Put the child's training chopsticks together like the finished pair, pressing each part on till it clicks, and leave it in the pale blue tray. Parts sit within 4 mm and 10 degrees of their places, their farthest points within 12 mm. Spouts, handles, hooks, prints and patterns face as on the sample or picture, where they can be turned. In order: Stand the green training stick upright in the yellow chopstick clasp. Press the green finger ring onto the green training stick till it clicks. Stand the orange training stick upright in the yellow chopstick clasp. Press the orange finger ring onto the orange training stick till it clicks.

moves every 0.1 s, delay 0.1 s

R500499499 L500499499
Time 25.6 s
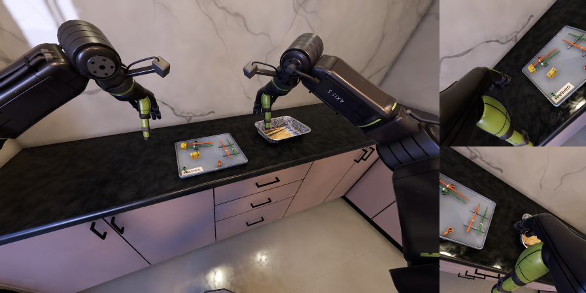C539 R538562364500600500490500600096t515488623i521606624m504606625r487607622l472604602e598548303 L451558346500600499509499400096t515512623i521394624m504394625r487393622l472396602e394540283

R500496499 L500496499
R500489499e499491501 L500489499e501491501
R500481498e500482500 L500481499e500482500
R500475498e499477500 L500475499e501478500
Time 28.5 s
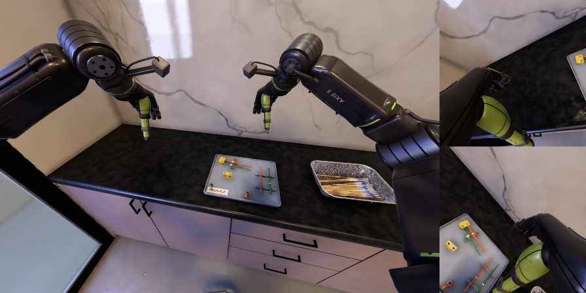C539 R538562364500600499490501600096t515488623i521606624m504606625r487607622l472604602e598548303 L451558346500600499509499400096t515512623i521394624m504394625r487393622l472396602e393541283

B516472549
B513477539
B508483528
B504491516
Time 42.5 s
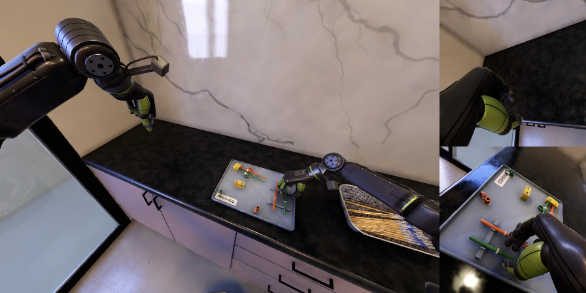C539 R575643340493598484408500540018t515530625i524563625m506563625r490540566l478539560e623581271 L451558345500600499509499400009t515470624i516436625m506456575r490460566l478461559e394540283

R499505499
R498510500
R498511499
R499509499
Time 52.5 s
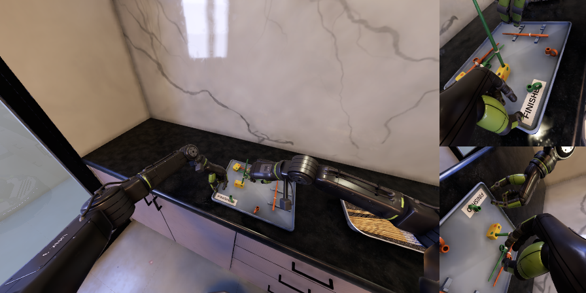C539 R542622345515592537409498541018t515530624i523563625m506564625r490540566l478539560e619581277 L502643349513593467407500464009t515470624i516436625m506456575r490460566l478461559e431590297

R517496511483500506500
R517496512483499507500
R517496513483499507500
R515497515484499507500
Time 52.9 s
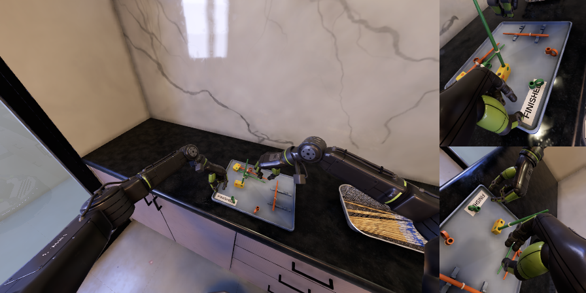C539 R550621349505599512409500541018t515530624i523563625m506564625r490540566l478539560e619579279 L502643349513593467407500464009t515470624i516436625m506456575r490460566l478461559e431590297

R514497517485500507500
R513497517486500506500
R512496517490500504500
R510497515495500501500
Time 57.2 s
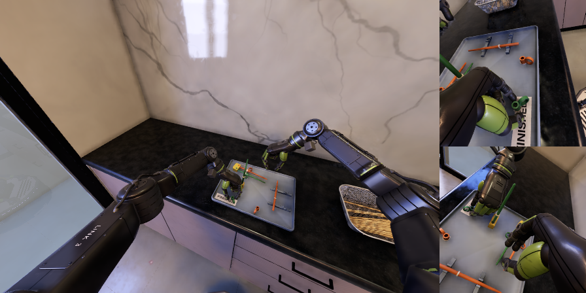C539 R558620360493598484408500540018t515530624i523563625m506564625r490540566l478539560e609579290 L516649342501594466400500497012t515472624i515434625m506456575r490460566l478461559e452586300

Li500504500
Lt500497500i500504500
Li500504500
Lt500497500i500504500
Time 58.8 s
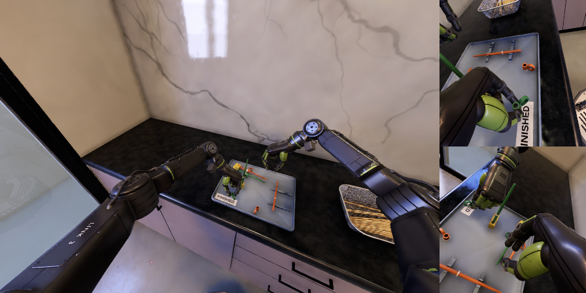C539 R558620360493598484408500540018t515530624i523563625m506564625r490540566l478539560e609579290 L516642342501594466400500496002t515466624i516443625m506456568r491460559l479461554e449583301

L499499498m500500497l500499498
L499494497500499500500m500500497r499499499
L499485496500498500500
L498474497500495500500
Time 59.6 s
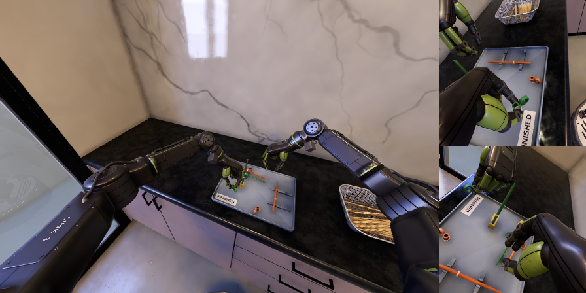C539 R558620360493598484408500540018t515530624i523563625m506564625r490540566l478539560e609579290 L516624341505594467402499481002t515466624i516443625m507455563r490458556l478459551e437576302

Re500497502 L504450503501484501500e489470502
L506453506500483501500e495472502
L508459510500483501500e502472502
L511467512501483501500
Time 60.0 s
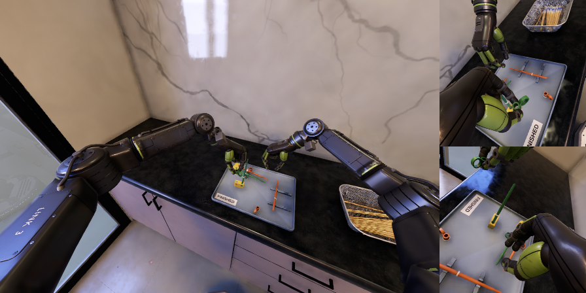C539 R558619360493598484408500540018t515530624i523563625m506564625r490540566l478539560e609578290 L519604344511595470410497457002t515466624i516443625m507455563r490458556l478458551e430564304

L514475514501483501500
L515485516500483501500
L515493517500483501500
L513499515501484501500
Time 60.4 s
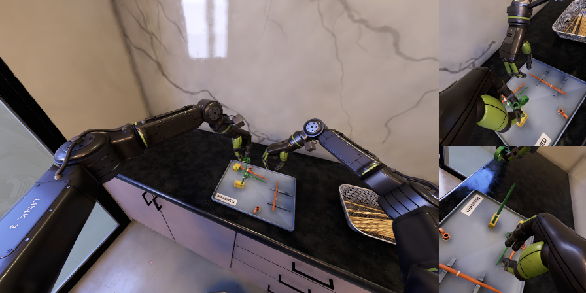C539 R558620360493598484408500540018t515530624i523563625m506564625r490540566l478539560e609578290 L525595351517595474424495435002t515466624i516443625m507455563r490458556l478458551e435554304

L511503513501485501500
L508506510501488501500
L505510506501492501500
L502509502500495500500
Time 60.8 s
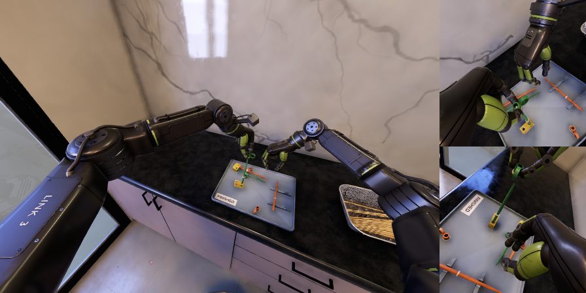C539 R558620360493598484408500540018t515530624i523563625m506564625r490540566l478539560e609578290 L530597357519596478438494421002t515466624i516443625m507455563r490458556l478458551e442552305

L500504500500498500500
hold
hold
L498502498
L498506498500501499500
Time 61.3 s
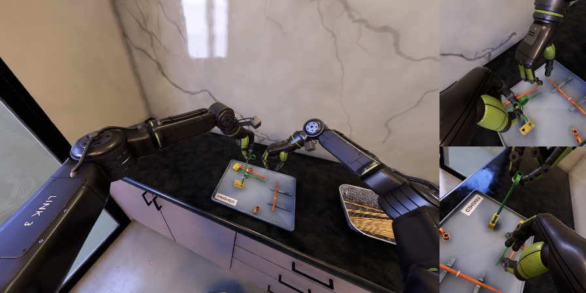C539 R558619360493598484408500540018t515530624i523563625m506564625r490540566l478539560e609578290 L531599358520596478441494420002t515466624i516443625m507455563r490458556l478458551e443552305

L498508499
L498508499
L498512499e502503500
L498517499e503507501
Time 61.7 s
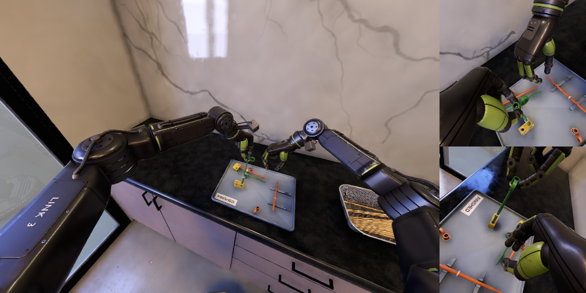C539 R558620360493598484408500540018t515530624i523563625m506564625r490540566l478539560e609578290 L530603357520595478440494420002t515466624i516443625m507455563r490458556l478458551e442555305

L498524499
L497531499
L497536499
L497533500
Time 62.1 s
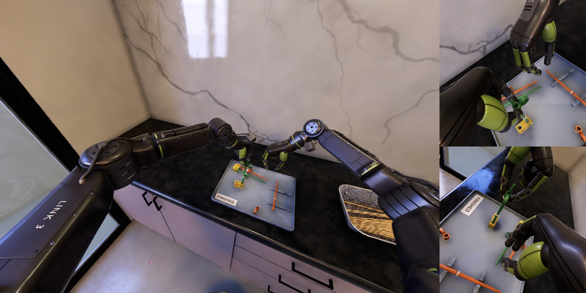C539 R558620360493598484408500540018t515530624i523563625m506564625r490540566l478539560e609578290 L530614358520595478440494420002t515466624i516443625m507455563r490458556l478458551e442560305

L498526499
L498520498
L499513498
L498509498501501500500e503503500
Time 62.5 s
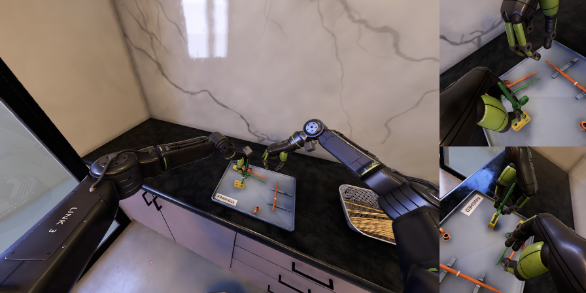C539 R558620360493598484408500540018t515530624i523563625m506564625r490540566l478539560e609578290 L529627358521595478440495420002t515466624i516443625m507455563r490458556l478458551e443568304

L498507499
L498506499
L498506498
hold
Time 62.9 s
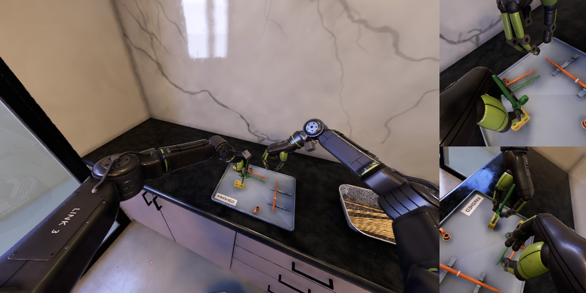C539 R558620360493598484408500540018t515530624i523563625m506564625r490540566l478539560e609578291 L529629358521596479439496421002t516466624i516443624m507455563r490458556l478458551e443569305

hold
L497506498t502479492i503518494m500500501l500500501
L496508497499501501500t503468484i505528486r500499501
L495510497t504465482i507531483r500499500
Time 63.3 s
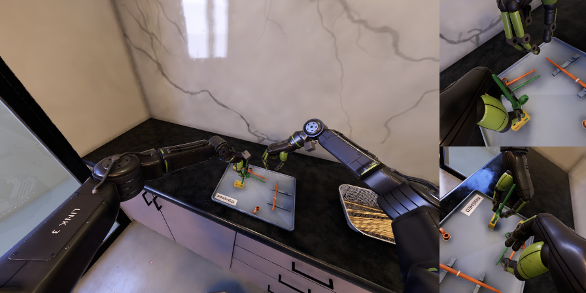C539 R558620360493598484408500540018t515530624i523563625m506564625r490540566l478539560e609578291 L529630358521596479439496421001t516465624i516443625m507455563r490458556l478458551e443569305

L494513497i506532482m500500499
L494515497499501501500t503467483i506532482
L495517497i507533481l501500499
L495518496499501501500
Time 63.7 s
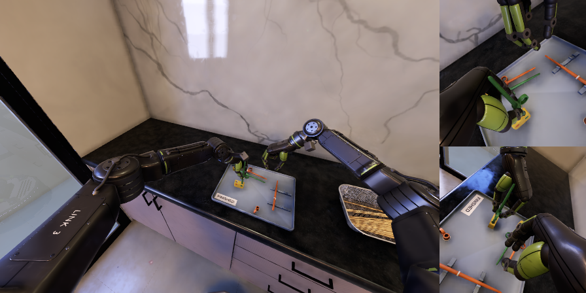C539 R558620360493598484408500540018t515530624i523563625m506564625r490540566l478539560e609578291 L528631359521595479438496422001t516465623i517443625m507455563r490457556l478458552e443571305

L494521496499501502500
L494521496
hold
L496516496
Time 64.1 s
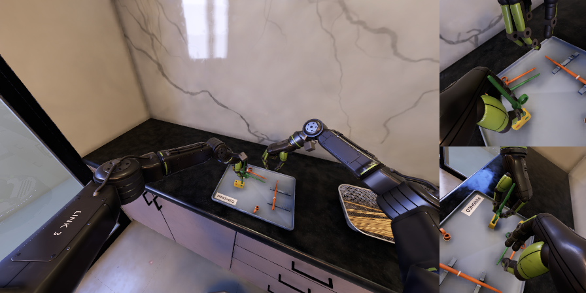C538 R558620361493598484408500540018t515530624i523563625m506564625r490540566l478539560e609578292 L528632360522595479438498422001t517465623i516444624m507455563r490457556l479458551e443572305

L498512496498499503500
L498512496
hold
hold
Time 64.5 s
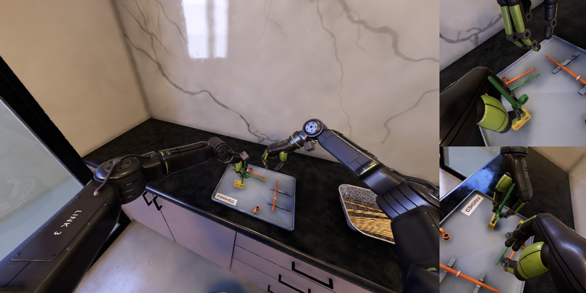C539 R558620361493598484408500540018t515530624i523563625m506564625r490540566l478539560e609578292 L528631359521595479438496421001t516466623i516444624m507455563r490457556l479458551e444571305

hold
L497507496t503469486i506529485
L498502497t502475490i504523489
L499498498t502479492i504519491
L499494498t501482494i503517493
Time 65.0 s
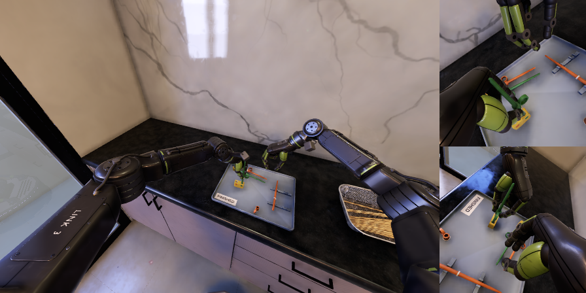C539 R558620360493598484408500540018t515530624i523563625m506564625r490540566l478539560e609578291 L528631359520595478438495421001t516466623i516444624m507455563r490457556l479458551e443570305

L499494498t501484495i503515495
Lt501486495i502513495
Lt501487496i501512495
Lt501489496i501512495
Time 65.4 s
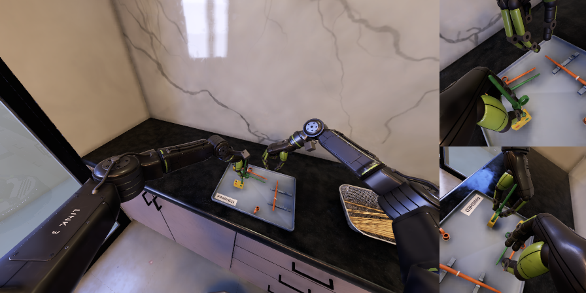C539 R558620360493598484408500540018t515530624i523563625m506564625r490540566l478539560e609578290 L528630358520596478438494421002t515466624i517443625m507455563r490457556l479458551e443570304

Lt501489497i502511496
Lt501489497
hold
Lt502490497
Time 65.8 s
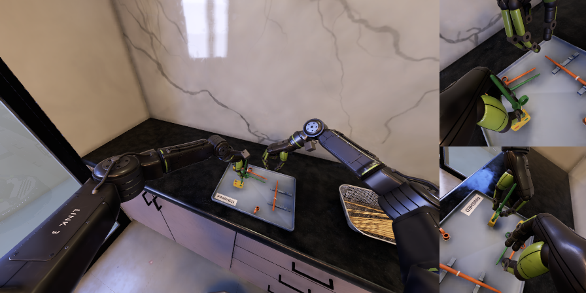C539 R558620360493598484408500540018t515530624i523563625m506564625r490540566l478539560e609578290 L528630358520596478438494421002t515466624i516443625m507455563r490457556l479458551e443570304

hold
Li501510497
Lt501490497
hold
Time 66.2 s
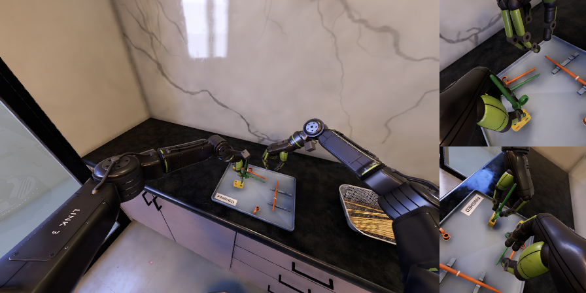C539 R558620360493598484408500540018t515530624i523563625m506564625r490540566l478539560e609578290 L528630358520596478438494421003t516466624i516443625m507455563r490457556l479458551e443569304

Li502510496
hold
L499501498
L498503498
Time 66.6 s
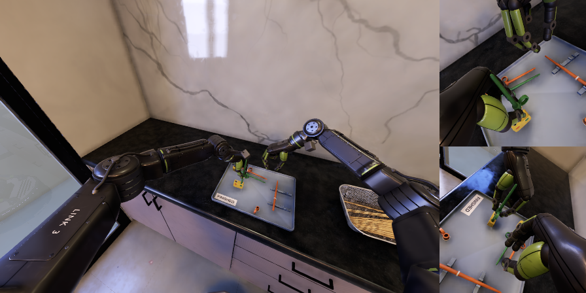C539 R558620360493598484408500540018t515530624i523563625m506564625r490540566l478539560e609578290 L528630358520596478438494421002t516466624i516443625m507455563r490457556l479458551e443570304

L496504497
L494502496
hold
hold
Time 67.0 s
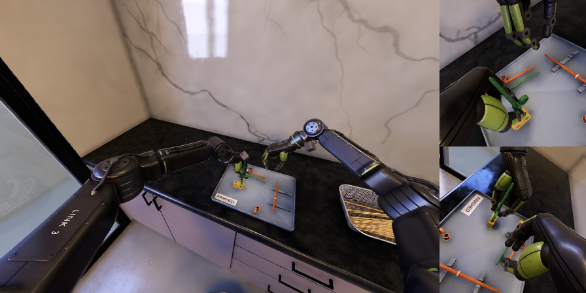C539 R558620360493598484408500540018t515530624i523563625m506564625r490540566l478539560e609578290 L527631358520595478438495422003t516467624i517443625m507455563r490457556l479458551e442570304

hold
R502506492 L499500498t500492498i501507498
R505513484 L498499498t500497499i500502499
R508522477 L498498498t500501500i500499500
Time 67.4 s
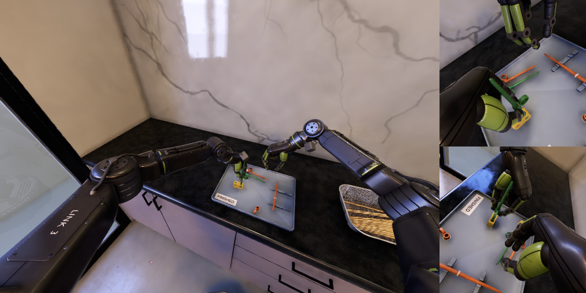C539 R559621359493598484408500540018t515530624i523563625m506564625r490540566l478539560e610579289 L527631357520595478438495422003t516467624i517443625m507455563r490457556l479458551e442570304

R511528473 Lt500503500i500497500
R510532474501500500500 L498499499t500505500i500495500
R508533477 L497498501t500506500i499493500m500501505r500501502l500500503
R505527485 L494497504t500503500m500501504r500502506l500501503
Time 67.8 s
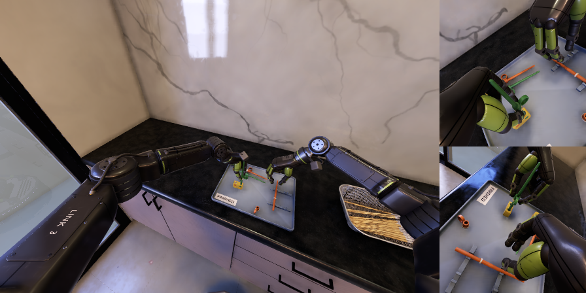C539 R563633349493599484408500540018t515530624i523563625m506564625r490540566l478539560e617582280 L527631357519596478438494422007t516470624i516440625m507455563r490457556l479458551e441570304

R502520493 L492495506t499501500m500501508r500501504l501502506
R500510497 L491493506500496499500m500500504l500501503
R499503498 L491490505500492498500m500499504r500500502e495490502
L490486504500488498500m500500502l500500502
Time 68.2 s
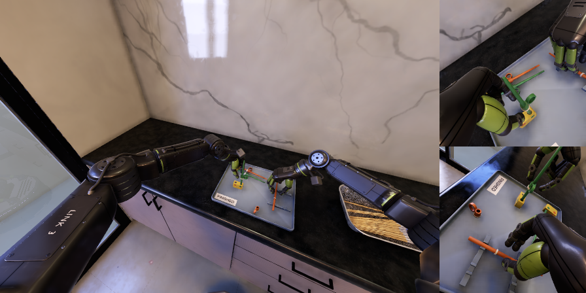C539 R565643345493599484408500540018t515530624i523563625m506564625r490540566l478539560e618585276 L524629360521595478440495420013t515473624i516434625m507456570r490459561l479460556e440570304

L490482504500485498500m499500502
R499498499 L490480503500483497500m499500502r500500502
L489479502500483497500m500500502r500500502l500500502
L489477501499483497500i499500500m500500502
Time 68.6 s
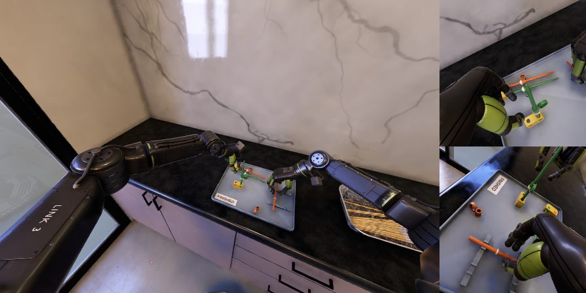C539 R565643345493599484408500540018t515530624i523563625m506564625r490540566l478539560e618585276 L520623363528595483458496409013t515473624i516434625m506456572r490459563l478460558e435562304

L489475500499482497500r500500502
L489475499500482497500l501501501
L490476497501483497500r500501501e494480498
L492476495501483497500e496481498
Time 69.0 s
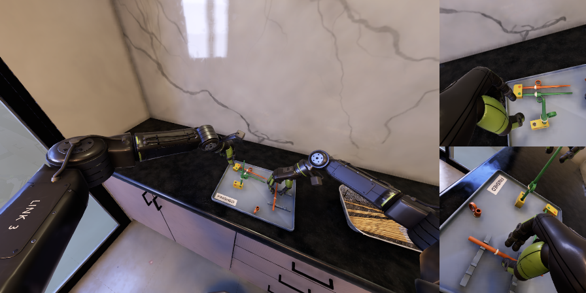C539 R565643345493599484408500540018t515530624i523563625m506564625r490540566l478539560e618585276 L516613364535593491484497401013t515473624i515434625m506456574r490459565l478460559e430555304

L493477493500483497500
L494478492500483497500
L494478491501483497500
L495478490501483497500
